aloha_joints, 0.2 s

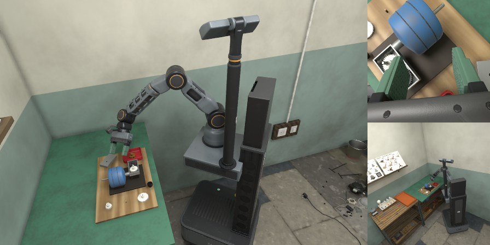R joints -30 33 98 63 48 68, 456 373 148, -10 71 -69, 99 14 0, 60. Torso joints 488. Base. Camera -269 1034 931, 38 -74 -56, -91 -42 -6
[-0.524, 0.581, 1.711, 1.098, 0.844, 1.186, 0.64, 0.488, 0.000, 0.000, 0.000]

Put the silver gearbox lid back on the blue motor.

[-0.459, 0.700, 1.530, 1.037, 0.906, 1.234, 0.64, 0.488, 0.000, 0.000, 0.000]
